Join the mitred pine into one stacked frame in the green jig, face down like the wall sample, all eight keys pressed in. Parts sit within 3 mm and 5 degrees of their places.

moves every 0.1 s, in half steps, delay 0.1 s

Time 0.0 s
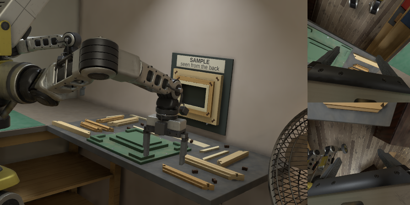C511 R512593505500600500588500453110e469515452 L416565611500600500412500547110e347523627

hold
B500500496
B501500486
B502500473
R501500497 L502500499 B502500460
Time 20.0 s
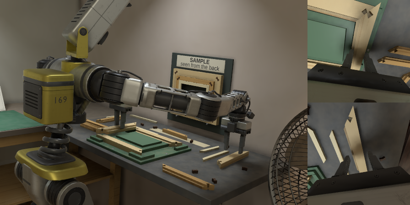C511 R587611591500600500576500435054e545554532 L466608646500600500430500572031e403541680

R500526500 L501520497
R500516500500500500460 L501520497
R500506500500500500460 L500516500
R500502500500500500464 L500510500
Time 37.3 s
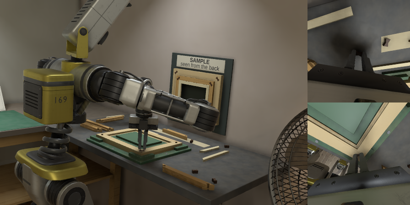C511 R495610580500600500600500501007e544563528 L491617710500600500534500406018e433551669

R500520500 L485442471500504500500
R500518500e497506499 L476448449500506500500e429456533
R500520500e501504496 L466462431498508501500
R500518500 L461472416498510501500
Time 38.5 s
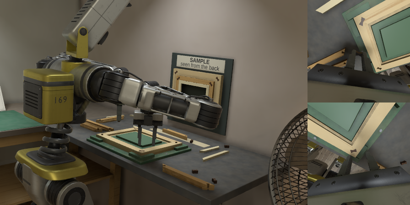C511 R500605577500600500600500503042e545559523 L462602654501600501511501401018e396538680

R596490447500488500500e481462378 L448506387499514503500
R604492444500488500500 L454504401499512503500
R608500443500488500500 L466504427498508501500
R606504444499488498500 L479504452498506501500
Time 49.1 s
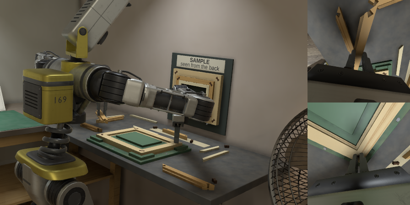C511 R531612615500600500504500600007e542558545 L442601673500600500598500522019e369540676

R500462500 L548492412500600500500e562488518
R500472487500504500536 L548494412498600501500
R502486468500508500500 L548498414498600501500
R506490437500516500500 L548500414499600498500
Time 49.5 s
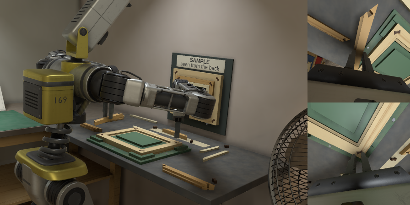C511 R531605614500600500506500600031e543556544 L452600654499600500585501448019e383538679

R506490406500526500500 L548500414499600498500
R506488385500532500500 L548502414500600500500e601494495
R508488372501534502500 L548504414500600500500e601492489
R510492365501536502500 L549506415498600501500e603500480
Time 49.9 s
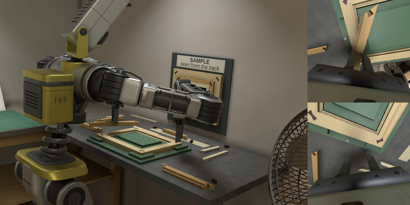C511 R532603592500600500526500597043e546555526 L462600634500600501525501403019e404537679

R507496363498538501500 L548508414498600501500e599504475
R507500363498538501500 L546508419499596498500e594502466
R509506363500538500500 L540506427499586498500
R509508369500536500500 L531504440500568500500
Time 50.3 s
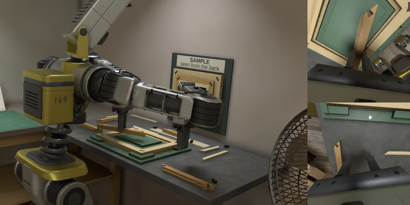C511 R533602563500600500552499586043e539550495 L472602616500600500454500411019e426537673

R507508382498532501500 L523502459500548500500
R504508406498524501500 L514502479499528498500
R503506436498516501500 L504504492
R503506463498510501500 L500504500
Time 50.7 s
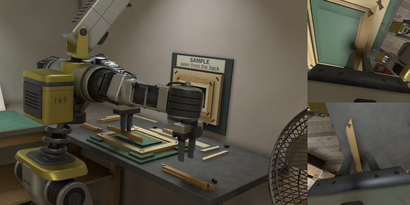C511 R533604539501600500569499572043e522541470 L476602608500600500429501430019e436538667

R502506487
R501506497
hold
hold
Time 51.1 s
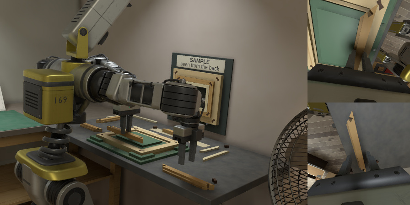C511 R534605536500600500571500570043e518539467 L476603608500600500429500430019e436538667

L500500500
hold
R500514500 L500510500501500502500
R497538499501500502500 L498524501501500504500
R497552499 L499528503503500503500
R500546500 L499522503
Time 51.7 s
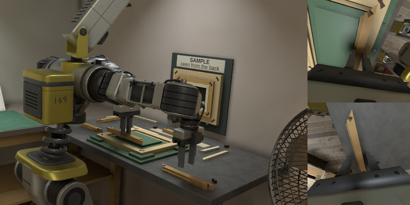C511 R534609536500600500571500570043e519539468 L476605608499600501429500430019e437540667

R500532500 L499514498
R500520500 L503506495
R500510500500500500460 L505504496
R500504500500500500460 L502506499497500499500
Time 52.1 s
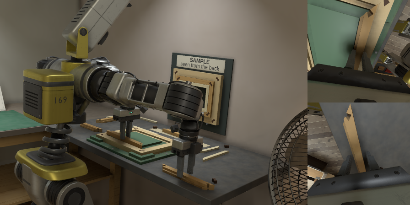C511 R533617536499600500571500570043e520540469 L476609608498600502429500430019e438541666

R500500500500500500471 L498508501495500497500
L497508499
L497506499
hold
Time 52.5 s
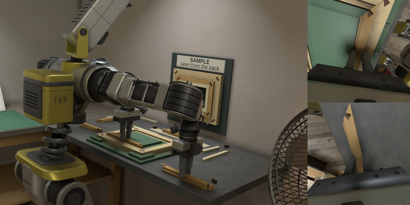C511 R533617536499600500571501570020e520540469 L476610608500600500429499430019e437543667

hold
hold
L500502500500500500512
hold
hold
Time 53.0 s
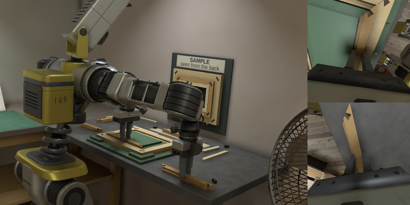C511 R533617536499600500571501570020e520540469 L476611608500600500429500430028e437543667

hold
R500488500 L500488500
R500466500 L500468500
R497450509 L492466509500500500511
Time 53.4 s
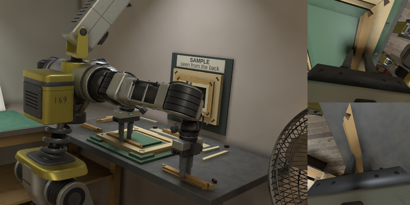C511 R534616536499600500571501570020e520540469 L476610608500600500429500430031e437542667

R490442528 L481480525
R481446558 L466490546
R472458584 L450490568
R465472603e581540598 L437488585
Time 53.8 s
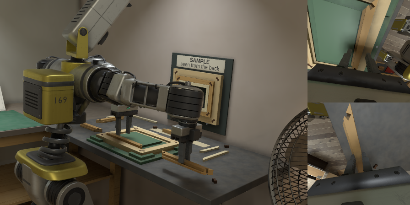C511 R532605543499600500571500570020e523541472 L472605613500600500429500430042e430540671

R461482617 L429490596500498500500
R459490622 L426492599
R457494623 L426494599e359494511
R459496622502500499500 L424496599
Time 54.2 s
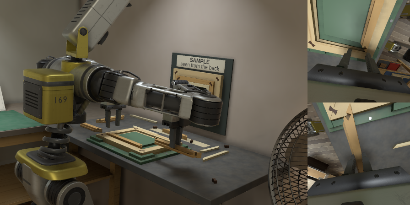C511 R524600567499600499571501570020e541550498 L458603633500600499429500429042e403539680

R459500622 L425500601503498501500
R459502622 L425504601
R459502622 L427506601
R457506623 L429508594
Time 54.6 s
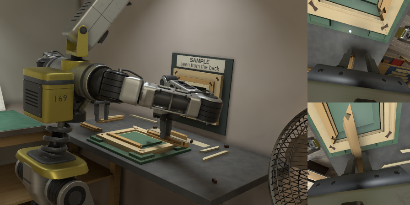C511 R516600594500600499571501570020e545555529 L442602656500600500430500429042e373539677

R457508623 L435508586
R461508617e459498609 L448506569
R466508605e457490595 L466504546
R472506584 L481504527500498500500
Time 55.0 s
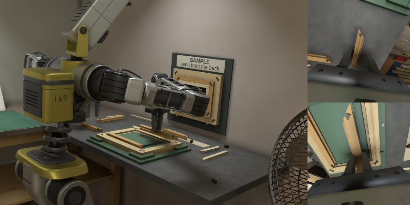C511 R507601621500600499571501570020e539556557 L428604674500600500430500429042e357542670

R481502558 L493506511
R489502533
R498504513 L502502499
hold
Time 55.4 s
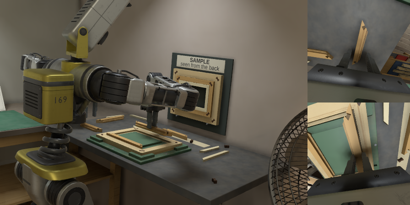C511 R503602634500600500571500570020e532555569 L426605678500600500431500428042e355543669

hold
hold
hold
R500516500503500501500 L501526497
R500532500503500503500 L501550497
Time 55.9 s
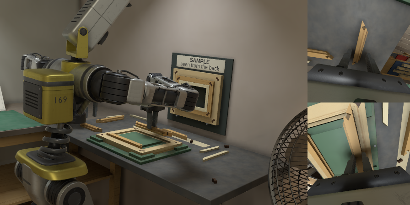C511 R503603635500600500571500570020e532555569 L426605678500600500431500428042e355543669

R500530500501500504500 L502552499
R500520500 L502540499
R501510497 L500526500
R503504495 L500514500500502500460
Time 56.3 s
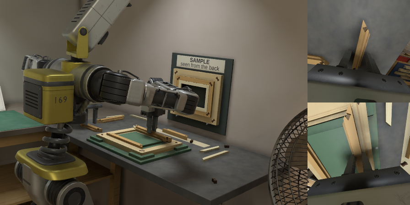C511 R503608635498600501571501570020e532558568 L426615677500600500431500428042e356544670

R501504497499500498500 L500506500500502500460
R500508500497500497500 L500502500500500500475
R501510502
R501508502
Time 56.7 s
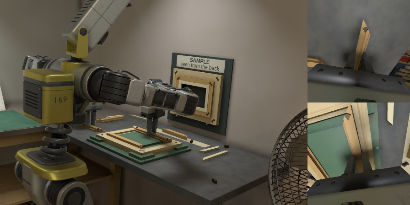C511 R503610634499600500571500570020e532559568 L426617677500600500430500429019e357545670

R501504502
hold
hold
R501502502500500500512
hold
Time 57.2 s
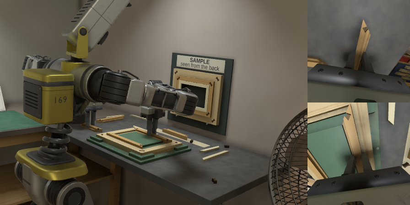C511 R504611634499600500571501570020e531559568 L426617677500600500430500428019e357545670

hold
hold
R500488500 L500490500
R500468500 L500468500
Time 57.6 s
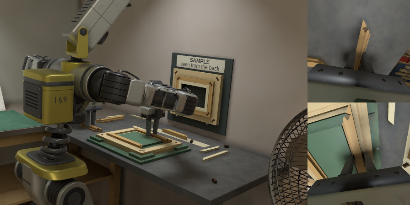C511 R504611635499600500571501570032e531559568 L426617677500600500430500428019e357545670

R504464507500502500511 L505450490500492500500
R515478520e497492503 L515442474500478500500e505482503
R528490542499502498500e483482526 L531446452500458500500
R541494563499504498500 L547454429500436500500
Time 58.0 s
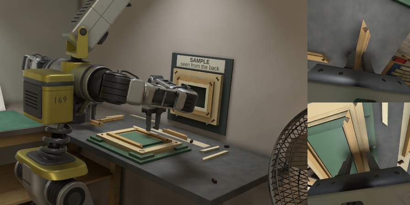C511 R505605637499600500572501570043e531557569 L428608675500600500436500423019e356543670

R546496572500504500500 L553468414500422500500
R546500567502504499500 L555484407500418500500
R539504559502504499500 L557496407498416501500
R528504544 L557502409497416499500
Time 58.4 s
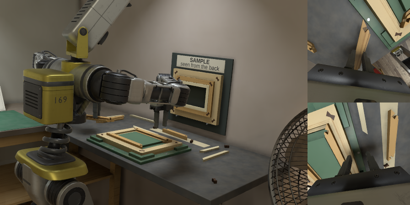C511 R515604650500600499574501568043e523553579 L438600657500600501484501401019e369539676

R519502528 L557504409499416498500e613486521
R511502515 L555506409500420500500
L551508417500424500500
L539506437499440498500
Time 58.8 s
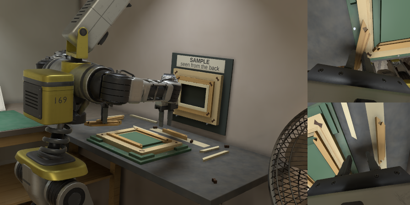C511 R519605657499600500574501567043e516551585 L450601637500600501543501410019e393537680

L525502459499460498500
L512498479497480499500
hold
L500500500500498500500
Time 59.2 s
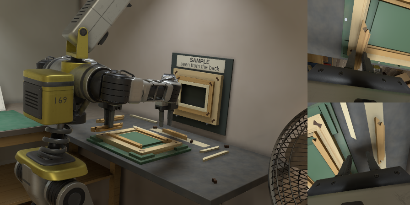C511 R519605657500600500574500567043e516551585 L456602626500600500570500428019e407537679

hold
hold
hold
B509500500
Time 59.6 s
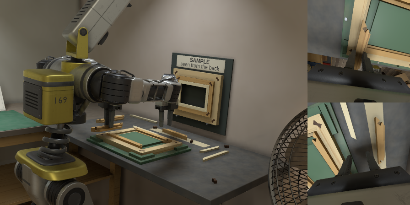C511 R519605657500600500574500567043e517551585 L456602626500600500570500429019e407537679

B523500500
B537500500
B543500500
B540500500
